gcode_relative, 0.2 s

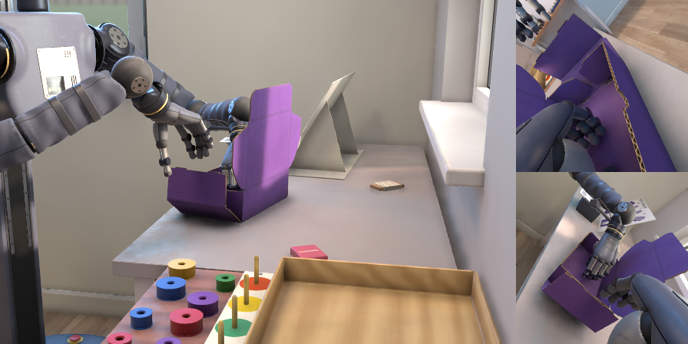R 501 -85 153, 14 14 -98, 0 99 14, 87, tips 15 -4 124, 21 98 125, 4 98 125, -12 98 122, -28 99 105. L 499 161 17, 19 1 -98, -18 98 -2, 39, tips 13 -24 123, 19 -81 125, 4 -74 125, -13 -76 122, -27 -78 109. Base. Camera 1200 -1143 436, -43 87 -24, 89 45 0

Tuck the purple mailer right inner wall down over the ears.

T1 G91 G1 X0.2 Y-4.3 Z-6.1 A6.3 B-0.1 C0.9 S75.4
T1 M100 (thumb) 0.1 2.5 -0.3
T1 M100 (index) -0.1 -6.3 0.2
T1 M100 (middle) 0.0 -5.1 0.0
T1 M100 (ring) 0.0 -4.6 0.1
T1 M100 (little) 0.0 -5.8 2.2
T2 G91 G1 X0.0 Y0.0 Z0.0 A0.0 B0.0 C0.0 S22.7
T2 M100 (thumb) 0.0 -1.0 -0.1
